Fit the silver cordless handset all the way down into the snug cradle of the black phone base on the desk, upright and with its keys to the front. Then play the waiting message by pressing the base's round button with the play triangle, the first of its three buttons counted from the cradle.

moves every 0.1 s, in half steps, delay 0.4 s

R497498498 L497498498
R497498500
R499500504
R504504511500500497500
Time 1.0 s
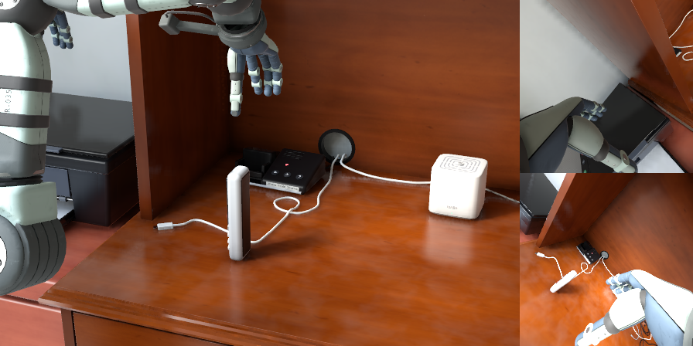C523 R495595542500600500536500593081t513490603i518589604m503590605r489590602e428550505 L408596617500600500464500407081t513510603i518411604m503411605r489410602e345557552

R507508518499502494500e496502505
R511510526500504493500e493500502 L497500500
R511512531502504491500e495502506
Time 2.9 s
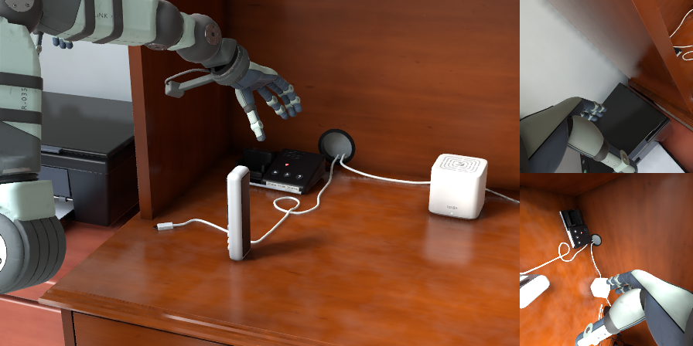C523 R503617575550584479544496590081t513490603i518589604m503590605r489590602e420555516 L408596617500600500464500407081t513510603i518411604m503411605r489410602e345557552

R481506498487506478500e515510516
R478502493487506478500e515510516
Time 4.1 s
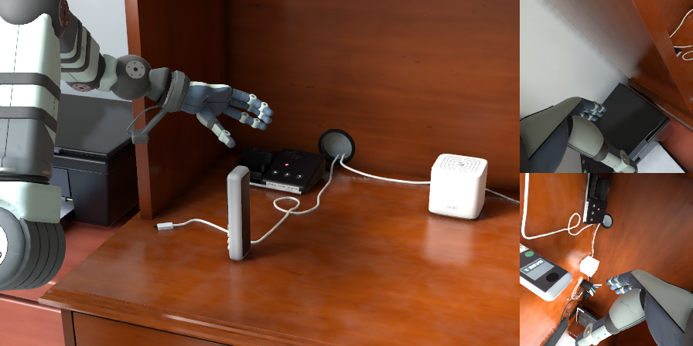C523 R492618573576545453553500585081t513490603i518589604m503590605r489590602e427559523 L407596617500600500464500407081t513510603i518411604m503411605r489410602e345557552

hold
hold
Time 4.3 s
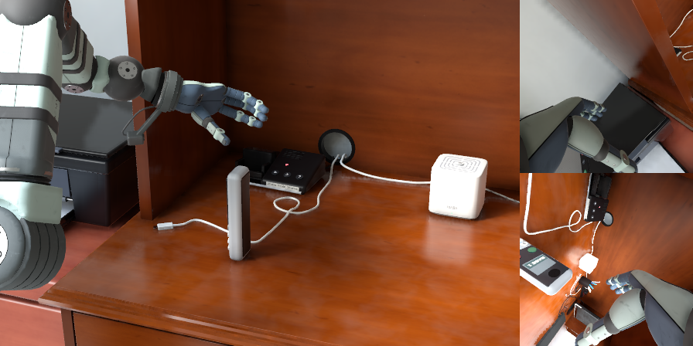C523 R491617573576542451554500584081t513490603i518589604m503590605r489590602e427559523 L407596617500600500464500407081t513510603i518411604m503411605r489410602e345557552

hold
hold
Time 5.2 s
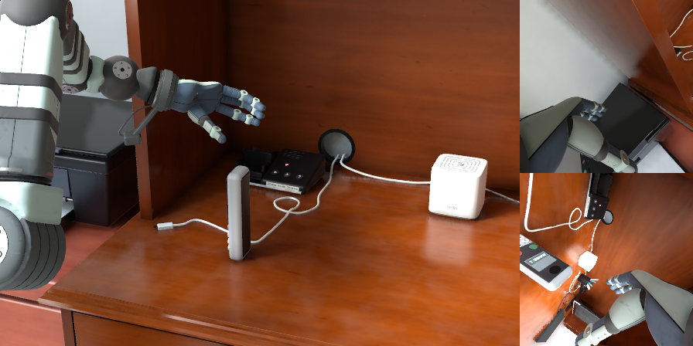C523 R490617572577541450554500584081t513490603i518589604m503590605r489590602e428559523 L407596617500600500464500407081t513510603i518411604m503411605r489410602e345557552

R496574495490498483500t500504500i500495500m500495500r500495500e482554560
R498576496489500484500t500506500i500495500m500495500r500495500
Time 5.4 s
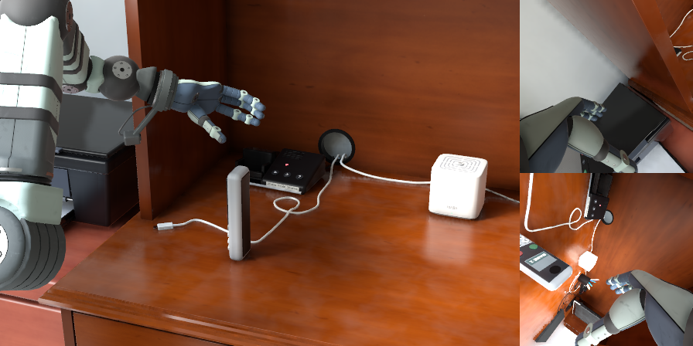C523 R490618572577539450555500584081t513490603i518589604m503589605r489590602e426560525 L408596617500600500464500407081t513510603i518411604m503411605r489410602e345557552

R498574496491500488500i500495500m500495500r500495500
R499566494496500492500t500502500i500499500m500499500r500496500
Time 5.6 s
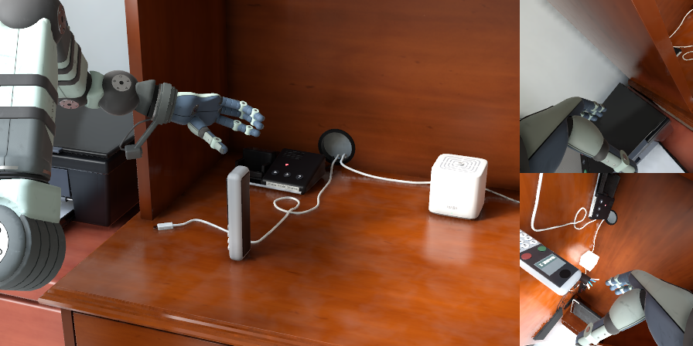C523 R490624571579534449554500584079t513494604i518584605m503586605r490586602e423564529 L407596617500600500464500407081t513510603i518411604m503411605r489410602e345557552

R498558496t500508501i500495501m500497500
R500546497t500501500i500499500
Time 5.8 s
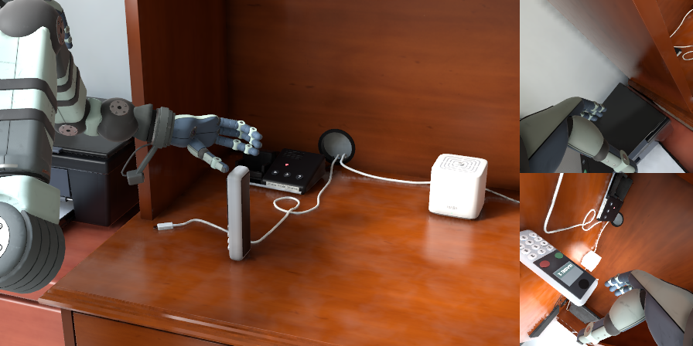C523 R490633571581526448554500584074t513496604i518582605m503583605r490583602e421571536 L407596617500600500464500407081t513510603i518411604m503411605r489410602e345557552

R500534497
R498518499
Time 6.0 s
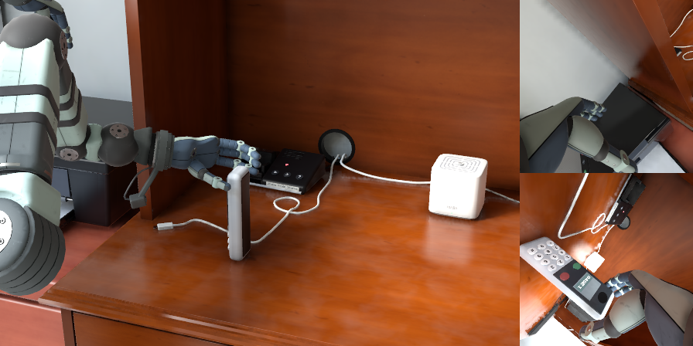C523 R490640571582523447554500584069t513499604i518579605m503581605r490580602e421577541 L407596617500600500464500407081t513510603i518411604m503411605r489410602e345557552

hold
R500498497
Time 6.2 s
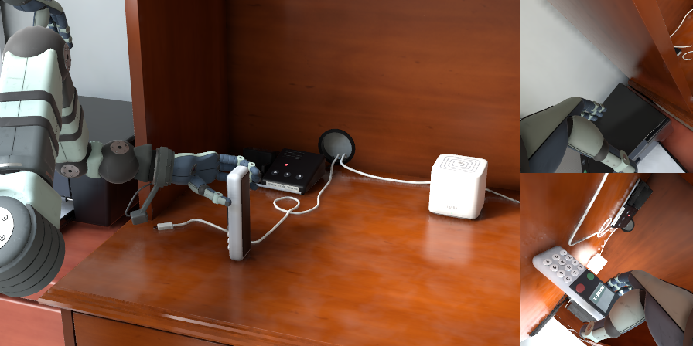C523 R490646571582522447554500584063t513502605i518577606m503579605r490579602e421581544 L407596617500600500464500407081t513510603i518411604m503411605r489410602e345557552

Rt500502500i500498500m500498500r500498500
Rt500506500i500495500m500495500r500495500
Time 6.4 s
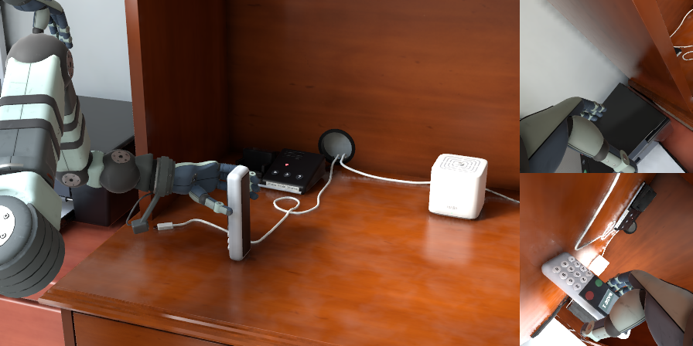C523 R490648571582522447554500584065t513501604i518578605m503579605r490579602e421583545 L407596617500600500464500407081t513510603i518411604m503411605r489410602e345557552

Rm500495500
Rt500505500i500495500m500495500r500495500
Rt500505500i500495500m500495500r500495500
Rt500505500i500495500m500495500r500495500
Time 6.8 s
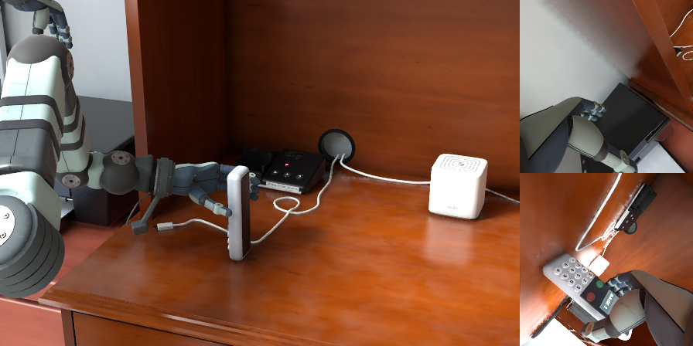C523 R490648571582522447554500584064t513501604i518577605m503578605r490578602e421583545 L407596617500600500464500407081t513510603i518411604m503411605r489410602e345557552

Rt500505500i500495500m500495500r500495500
Rt500505500i500495500m500495500r500495500
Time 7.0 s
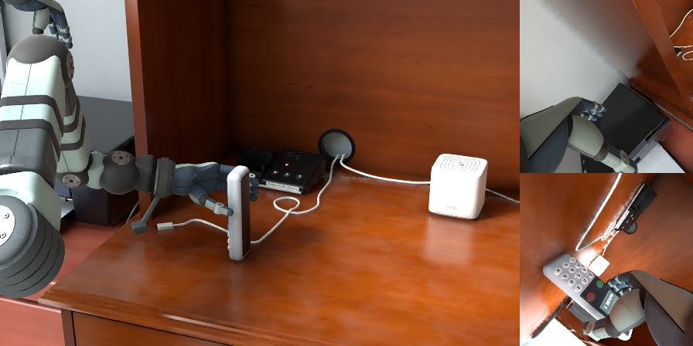C523 R490648571582522447554500584056t513505604i518574605m503574605r490575602e421583545 L407596617500600500464500407081t513510603i518411604m503411605r489410602e345557552

Rt500499500i501500500m500495500r500495500
Rt500505500i500498500m500499500r500495500
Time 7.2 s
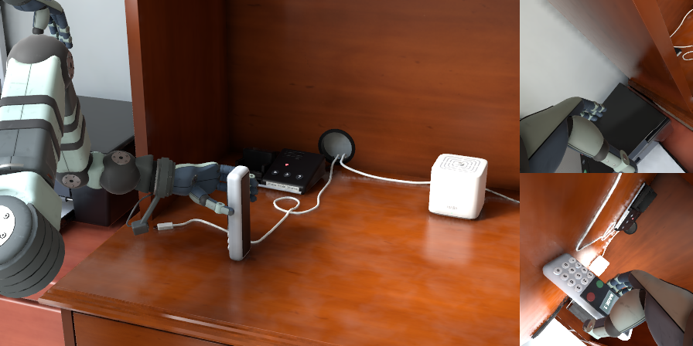C523 R490648571582522447554500584051t513508604i518571605m504571605r490572602e421583545 L407596617500600500464500407081t513510603i518411604m503411605r489410602e345557552

Rt501516498i500493499m500498499r500498500
Rt502526495i499487498m500495498r500498500
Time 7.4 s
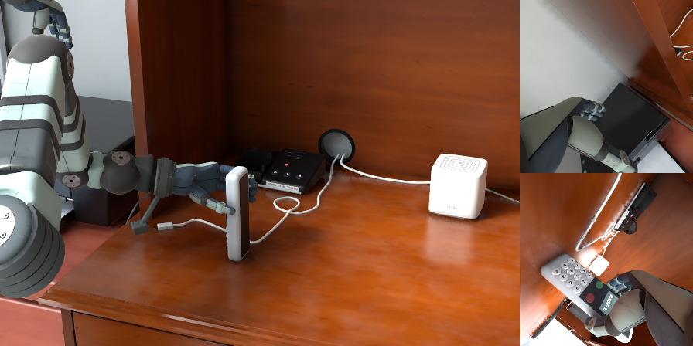C523 R490648571582522447554500584047t513510604i518569605m504569605r490569602e421583545 L407596617500600500464500407081t513510603i518411604m503411605r489410602e345557552

Rt502525495i499485498m500494499r500497499
Rt502523494i499482497m500493499r500496499
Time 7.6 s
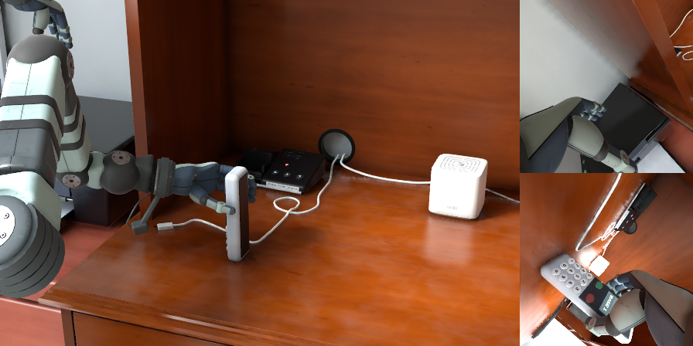C523 R490648571582522447554500584047t513509604i518568605m503567605r490567602e421583545 L407596617500600500464500407081t513510603i518411604m503411605r489410602e345557552

Rt502521494i500480496m500494499r500496499
hold
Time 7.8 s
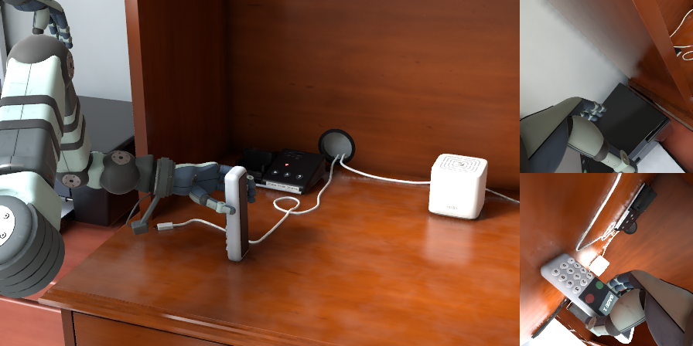C523 R490648571582522447554500584042t513513604i518568605m504566605r490565602e421583545 L407596617500600500464500407081t513510603i518411604m503411605r489410602e345557552

Rt502522494i500481497
R498496499m500498500r500498500
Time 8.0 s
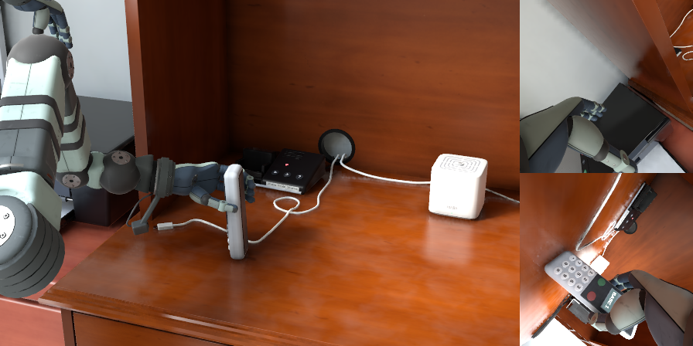C523 R490648571582522447554500584034t513518604i517567605m504562604r490564602e421583545 L407596617500600500464500407081t513510603i518411604m503411605r489410602e345557552

R502478501500494500500
R505456506502486501500
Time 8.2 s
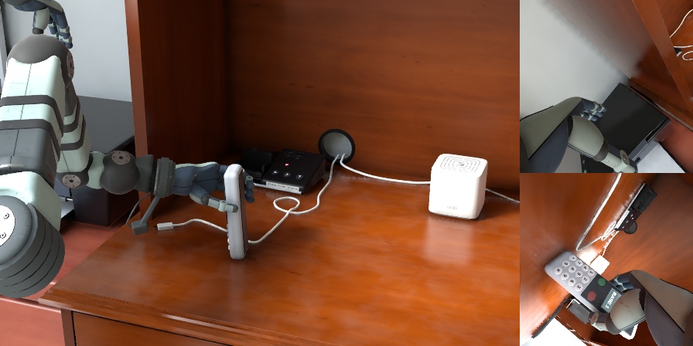C523 R490648571582522447554500584032t513518604i518566604m503559604r490562601e421583545 L407596617500600500464500407081t513510603i518411604m503411605r489410602e345557552

R511444528504470505500
R516446555505454506500
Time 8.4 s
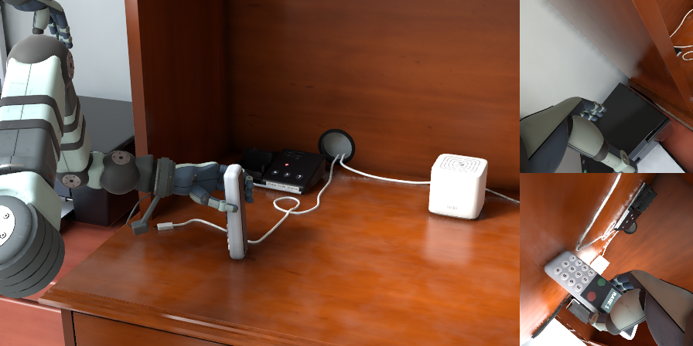C523 R490648571582522447554500584032t513517604i518565605m504559604r490562601e421583545 L407596617500600500464500407081t513510603i518411604m503411605r489410602e345557552

R522460574507446508500
R524476588506442509500
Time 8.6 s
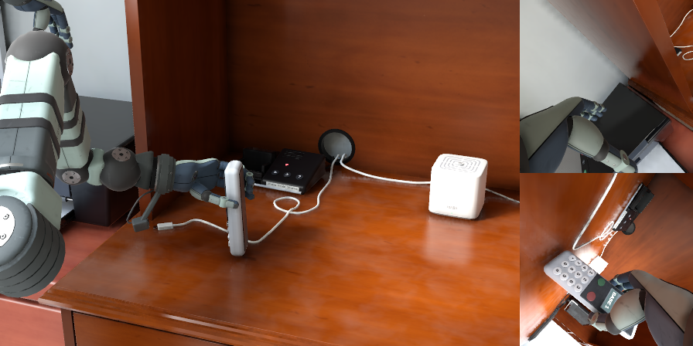C523 R491644572584523452550500587033t513517604i518565605m504559604r490562601e421578542 L407596617500600500464500407081t513510603i518411604m503411605r489410602e345557552

R521482594508442509500
R517484596508444509500e581486466
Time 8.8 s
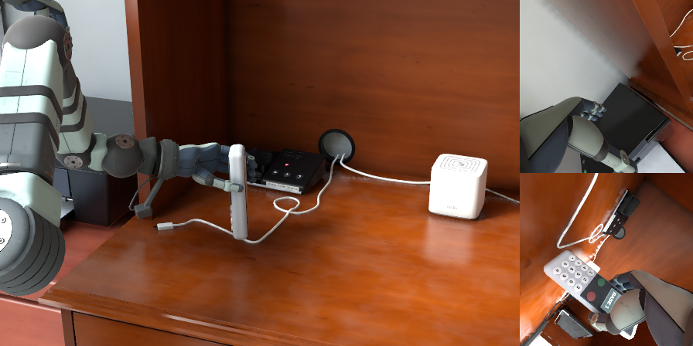C523 R493638578591526467534499594033t513517604i518565605m504559604r490562601e424572537 L407596617500600500464500407081t513510603i518411604m503411605r489410602e345557552

R513484598507446508500
R511486598508448506500
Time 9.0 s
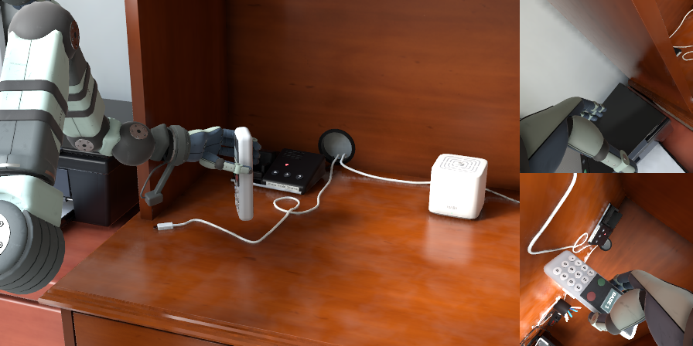C523 R496636589595530488513499599033t513517604i518565605m504559604r490562601e430567533 L407596617500600500464500407081t513510603i518411604m503411605r489410602e345557552

R505488599508450506500
R502490600505450506500
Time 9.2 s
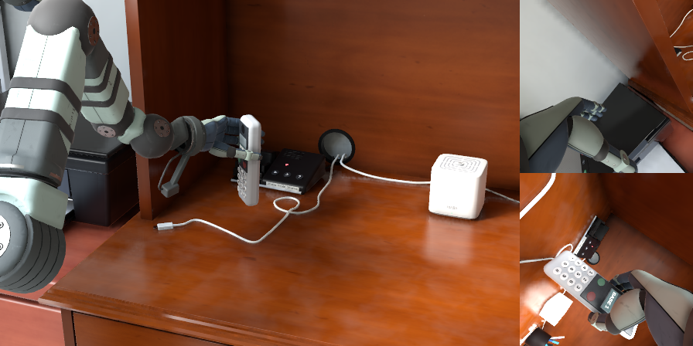C523 R498635601594534509492496600033t513517604i518565605m504559604r490562601e438566529 L408596617500600500464500407081t513510603i518411604m503411605r489410602e345557552

R501492594505454506500
R500494586505460506500
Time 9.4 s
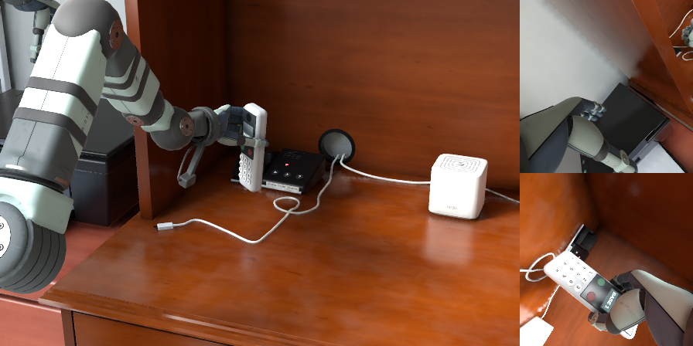C523 R499634612589535528473493596033t513517604i518565605m504559604r490562601e445567527 L408596617500600500464500407081t513510603i518411604m503411605r489410602e345557552

R497498563502468504500
R497498540502478501500
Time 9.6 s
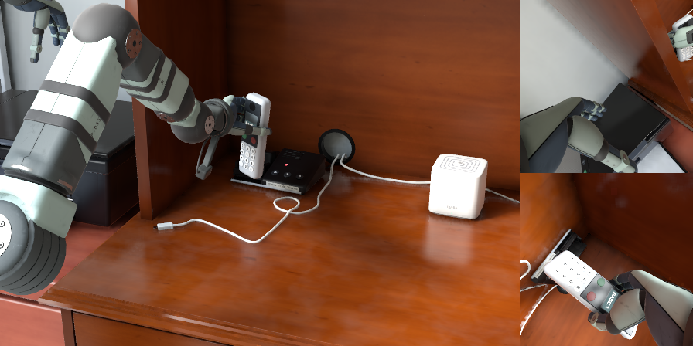C523 R499633624582537544456490589033t513517604i518565605m504559604r490562601e451571529 L408596617500600500464500407081t513510603i518411604m503411605r489410602e345557552

R495498519
hold
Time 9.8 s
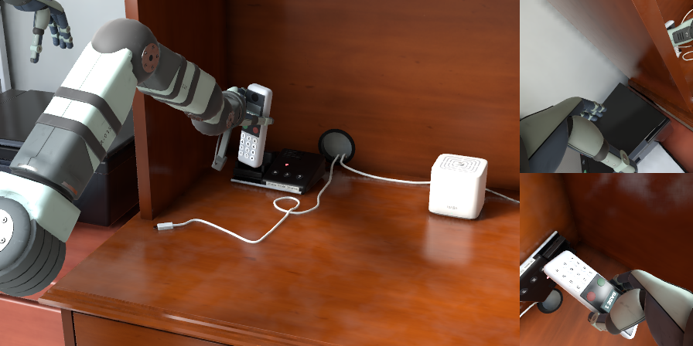C523 R499632634573538557443487581033t513517604i518565605m504559604r490562601e455578533 L408596617500600500464500407081t513510603i518411604m503411605r489410602e345557552

hold
hold
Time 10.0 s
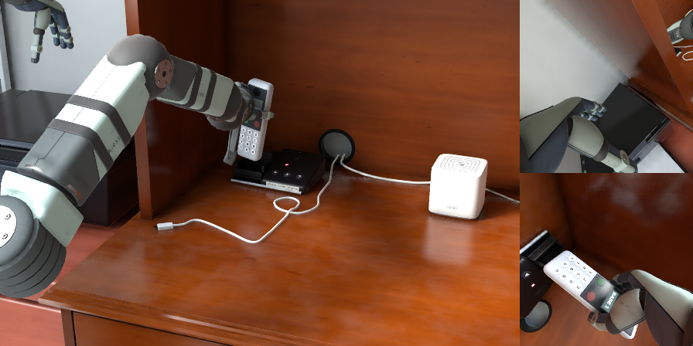C523 R499632640568538563437486576033t513517604i518565605m504559604r490562601e458582535 L408596617500600500464500407081t513510603i518411604m503411605r489410602e345557552

hold
hold
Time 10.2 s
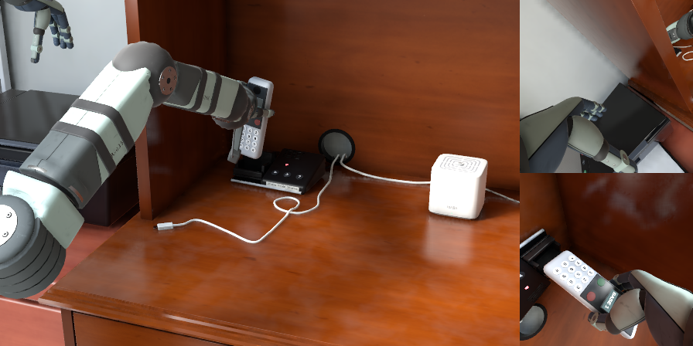C523 R499632640567538564436486575033t513517604i518565605m504559604r490562601e458583535 L408596617500600500464500407081t513510603i518411604m503411605r489410602e345557552

R497496500
hold
hold
